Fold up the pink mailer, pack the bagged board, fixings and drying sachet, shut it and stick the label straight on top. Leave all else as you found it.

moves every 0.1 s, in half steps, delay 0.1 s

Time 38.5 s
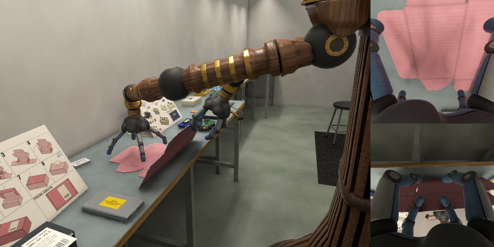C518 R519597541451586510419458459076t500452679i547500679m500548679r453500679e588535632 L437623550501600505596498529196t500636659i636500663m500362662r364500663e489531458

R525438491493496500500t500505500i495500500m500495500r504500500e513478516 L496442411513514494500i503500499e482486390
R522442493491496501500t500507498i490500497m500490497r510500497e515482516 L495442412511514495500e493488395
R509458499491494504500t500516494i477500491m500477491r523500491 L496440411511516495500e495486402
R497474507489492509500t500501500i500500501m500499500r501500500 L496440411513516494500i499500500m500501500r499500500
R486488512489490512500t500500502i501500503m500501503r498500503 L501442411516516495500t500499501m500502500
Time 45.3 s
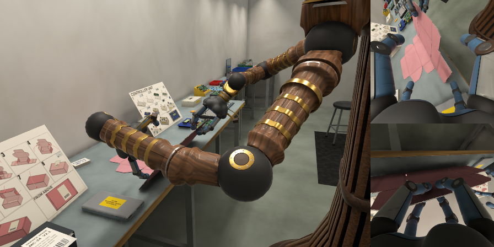C518 R510600546433573487437435456019t500487679i525500679m500525679r475500679e615548642 L464594479536557574591495460179t500599679i598500679m500401679r402500678e526563370

Rt500505500
Rt500505500
Rt500502499i497500499m500497499r504500499
Rt500505496i491500496m500490496r510500496
Rt500509494i484500493m500484493r516500493
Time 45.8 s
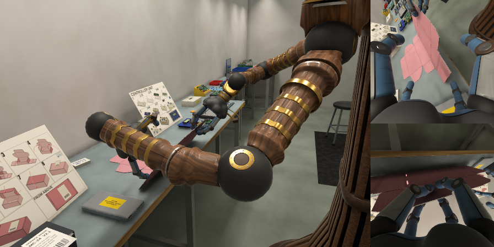C518 R510600546433573487438435456010t500493678i522500678m500523678r478500678e615548642 L464594479536557574591495460179t500599679i598500679m500401679r402500678e526563370

Rt500507496i488500495m500488495r511500495
Rm501492496
Rt500507496r508498496
Rt500508495i493499496m502491495r510498495
Rt500510494i492499495m502489494r512498494
Rt500509495
Ri492499495r512497493
R504502499497500495500 Lt500497501i499500501m500502501r503500501
R508508497491500482500 Lt500492501i490500502m500511502r512500502
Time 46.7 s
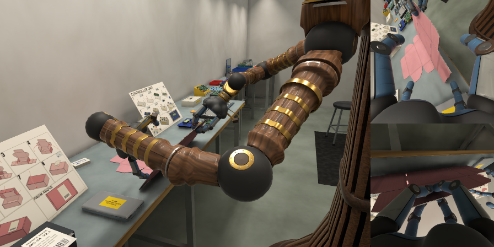C518 R510600546434574487437436456005t500494677i514501674m499518676r482501677e615548642 L464594479536557574591495460179t500599679i598500679m500401679r402500678e526563370

R509514496488500472500t500509494m503489494r511496493 Lt500495500i496500500m500504500r504500500
R511518495485500467500 Lm500503499
R508522497485500467500m502491495r511494494e471468500 Lt500499500i497500500m500504500r505500500
R506524498485500467500m502492496r512492494 Lt500487502i480500502m500520502r521500502
R503526498485500467500 Lt500501500i499500500m500502500r501500500
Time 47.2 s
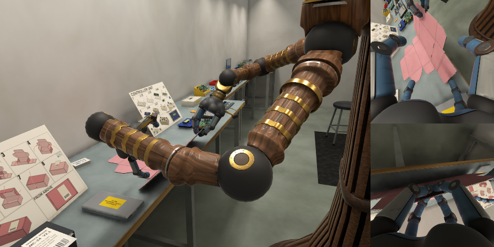C518 R513605544455587477421450464004t500493678i514499674m500516675r482504676e608540642 L464594479536557574591495460165t500593679i592500680m500409679r410500679e526563370

R502528499484500465500m502494496r511488494 Li505500499m500494499r492500499
R500530500484498465500t500512493i491502495m502495497r510486495 Lm500488498
R498532501484498465500
R496534501484500465500m502497499e468510480 Li502500499
R494536502484500465500e462512475
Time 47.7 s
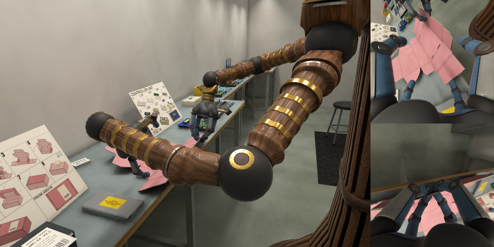C518 R513613544484592465409472469004t500492678i514498675m501515675r482505676e601541638 L464594479536557574591495460168t500594679i593500679m500407679r407500679e526563370

R493536504485498467500t500513492i490502494
R491536504485498467500
R491536504486500468500
R492532503487500473500
R495524503490500481500i489502493m502499499 L503498501
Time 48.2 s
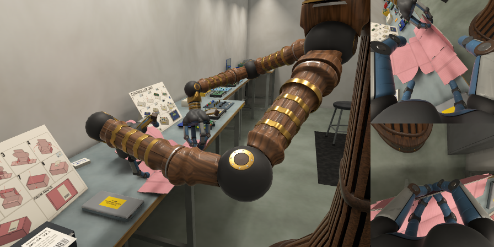C518 R511623544511587453404497471003t500492678i514498675m500515675r482504676e592547630 L464594479536557574591495460168t500594679i593500679m500406679r406500679e526563370

hold
R503502501
hold
R503500501499500498500t501513492i492501495
hold
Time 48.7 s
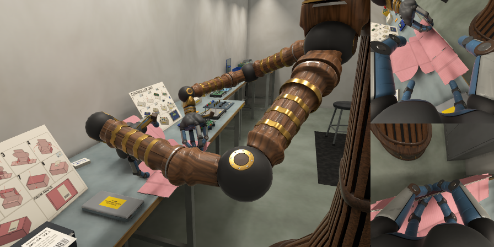C518 R511625544516585450404501471004t500492678i514499675m500515675r482504676e590548628 L464594479536557574591495460168t500594679i593500679m500406679r406500679e526563370

hold
hold
R508498494499506498500
R512498490499510498500t501514491m503499500
R510500493
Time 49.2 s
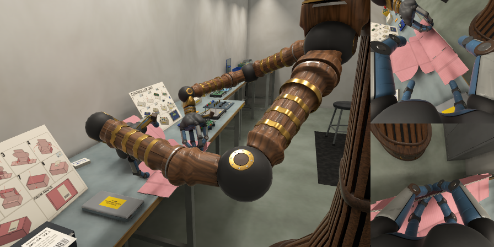C518 R511625544516585450404502472003t500492678i514499675m500515675r482504676e591549628 L464594479536557574591495460168t500594679i593500679m500406679r406500679e526563370

hold
hold
R503498501 L487504520494500487500
Re494494499 L470510539487500473500
L466514546483500468500
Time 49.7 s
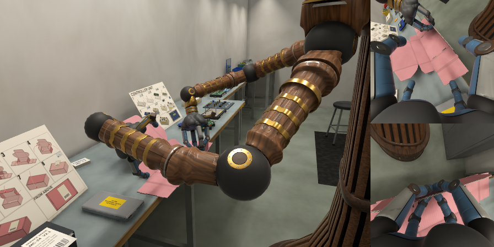C518 R512625543515585449403502475003t500493678i514499675m501516675r483504676e592549629 L463595481538557573591490460168t500594679i593500679m500406679r406500679e523562372

L466516546485500467500t500499500r501500500
L468514545486498468500e431468584
L470516546486498471500
Rt501514491m502500500 L477532544487500473500
L485550546488500479500
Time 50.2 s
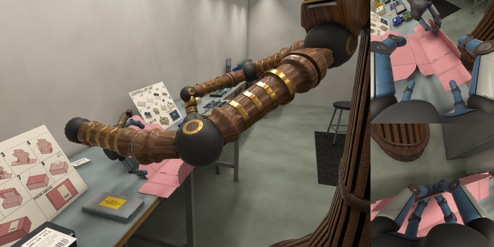C518 R512625543515585449403502475003t500493678i514499675m501516675r483504676e592548629 L453599493556551565582457464167t500593679i593500679m500406679r407500679e504554394

R503500501 L499562542492498488500
Rt501514491r509487495 L515564533
Rt501514491 L530546531e506524520
Rt501514491 L538526535e509518506
L540518536e509518503
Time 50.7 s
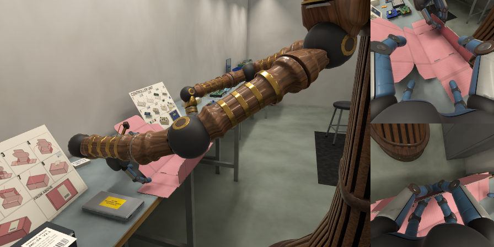C518 R512625543515585449403502475003t500493678i514500675m501516676r483504676e592548629 L455615504561548563577446466167t500593679i594500679m500406679r407500679e501559409

L540516536e509520506
L532510534e504514509
Rt501514491 L524500530
L523490521
L523486513
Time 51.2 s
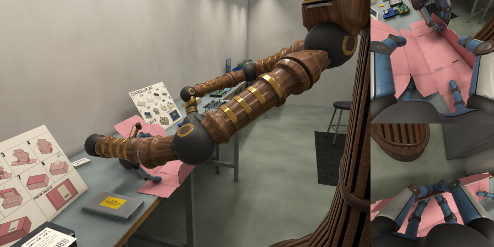C518 R512625543515585449403502475004t500493678i514500675m501516676r483504676e592548629 L463618514561549563577446467167t500593679i594500679m500406679r407500679e504562408

L527482504503500505500
L530482495505500511500
L533486488509500518500m500501500
L536492486512502526500e533516449
Rt501514491 L534500487513502530500e540520447
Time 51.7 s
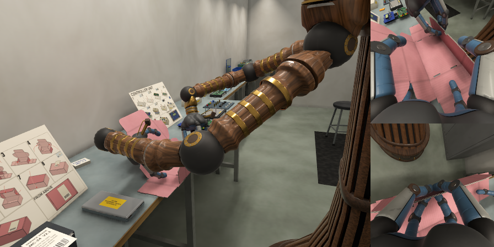C518 R512625543515585449403502475004t500493678i514500675m501516676r483504676e592548629 L469615513557551565582454465168t500593679i594500679m500406679r407500679e509565400

Rt501514491 L533506488514500532500m501502500e545528451
Rt501514491 L533510488515500531500e551534457
Rt501514491 L532508486515500531500t500498500i497500500r502500500e553532460
Rt501514491 L527510490513500527500t500495500i492500501m501509501r507500501
Rt501514491 L520512494510502522500t500487501i481500502m501520502r516500501
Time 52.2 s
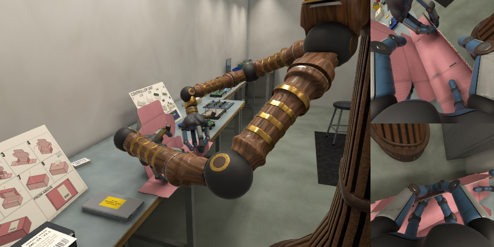C518 R512625543515585449403502475004t500493678i514500674m501516676r483504676e592548629 L477617510540557572591485461167t500593679i593500679m499406678r411500679e523573384

Rt501514491 L512508499506502513500t500481501i471500501m501531501r525500500
Rt501514491 Lt500503499i505500499m501498500r490500499
Rt501514491 Lt500510499m501488499
Rt501514491 Lt500513499m501479498r480500499
Rt501514491 Lt500504500m501488498r487500499
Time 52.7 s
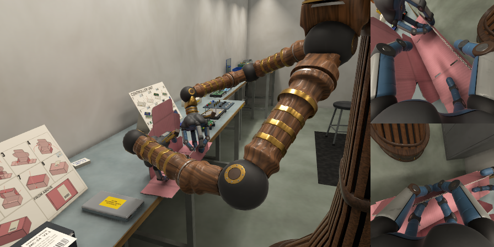C518 R512625543515585449403502475003t500493677i514500674m501516676r483503676e592548629 L479618509534557574592497460156t500589679i586500680m500413680r420500680e528576382

Rt501514491 Lt500501500m501493499r486500499
Rt501514491 Lm501497499r484501498
Rt501514491 Lr482501498
Rt501514491 Lt500498500i498500500m501503500r482501497
Rt501514491 L503502498497498502500m501505500r481501497
Rt501514491 L504502495494498506500t500496500i497500500m500505501r489501498
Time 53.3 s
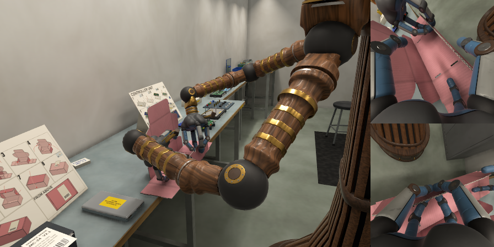C518 R512625543515585449403502475003t500493677i514500674m501516676r483503676e592548629 L479618509534557575592496460165t500590679i590500679m500405678r419499680e528576381

Rt501514491 L506502494493498507500i497500500m500507501r493501499
Rt501514491 L506500494492498506500t500495500i492500501m500509502r504501500
Rt501514491 L504500495493498504500t500488501i482500501m500519502r515500500
Rt501514491 L505500497494498506500t500487500i480500500m501520501r519500499
Rt501514491 L506496498494498506500t500482499i473500498m500528498r528500496
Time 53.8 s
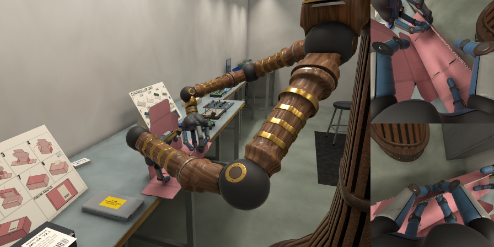C518 R512625543515585449403502475003t500493677i514500674m501516676r483503676e592548629 L480619508530563572593498463141t500580680i577500680m500419680r427500680e529574379

Rt501514491 L506498498494498506500t500505499i509500499m500496498r487500499
Rt501513492 L503504498t500509500m500488499
Rt501513492 L502510499t500513499m500481499
Rt501513491 L503514501t500504500m500488499
Rt502513491 L503514501m500493499
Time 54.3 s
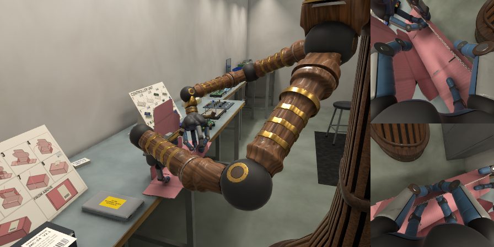C518 R512625543515585449403502475003t500494677i514500674m501517676r483503676e592548629 L480620507527565570593500464149t500584679i581500679m500416679r423500679e529574378

Rt502513491 L504510502t500498500m500497499r492500500
Rt502513491 Lr488500501
Rt502513491 L505504504502500499500m500502500r486500501
Rt502513491 Lm500503500r484500500
Rt502513492 L505508504m501504501r482500500
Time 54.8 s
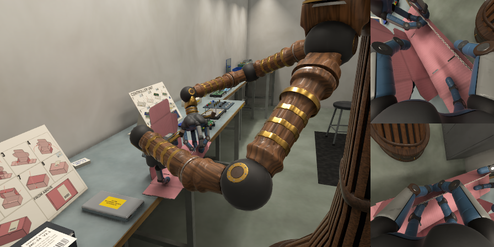C518 R512625543515585449403502475004t500494677i514500674m501517676r483503676e591548629 L480621507527566570593500464150t500582679i582500679m500413678r427500679e529574378

Rt502513492 L505514504m501504501r480500500
Rt502513492 L505518504m501504501r478500499
Rt502513491 Lm500504501r475500499
Rt502513491 Lr472500499
Rt502513491 Lr469500498
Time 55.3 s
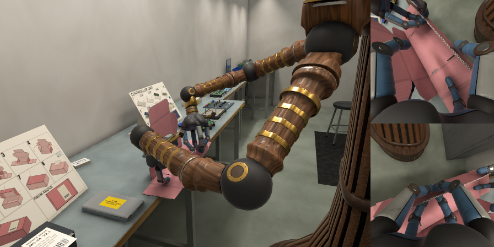C518 R512625543515585449403502475004t500494677i514500674m501517676r483503676e591548629 L480622507526567569593500464145t500582679i582500679m500418679r429500679e529574378

Rt502513492 L506514506m500502500r467500497
Rt501510494i495500497m501499500r506493497 L508514504506500498500m500501500r464499497
Rt500503498i498500499m500499500r502497499 L509514503508500502500t500501500i501500500m500500501r461499496
Rt500499500i501500500m500501500r499500500 L511514502511502505500t500500501m500501500r460499495
Rt500499500i501500500m500502500r499500500 L510514501513502506500t500502500i502500500m500498500r456500494e527524497
Rt500501499i499501500m500501500 L510514501513500506500t500500501i501500500m501500500r456500494
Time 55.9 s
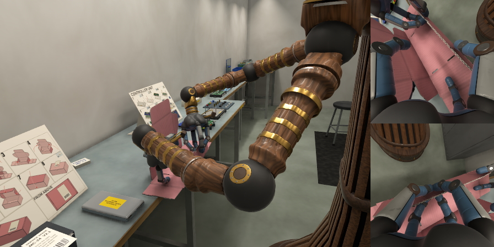C518 R512625543515585449403502475006t500491678i515499675m501517676r482503677e591548629 L481621506524567570593505464146t500583679i583500679m499418679r428500679e531575376

Rt500501499i500501499m500501500 L510516501512500504500t500502500i502500500m501498500r452500492
Rt500498499i502501499m500503500r497500500 Lm501498500r452500491
Ri503502499m500502500 L507518503507502500500r450500490
Rt500498498m501500500 Lm502498500r449501489
Rm500497500r500499500 Lr448501488
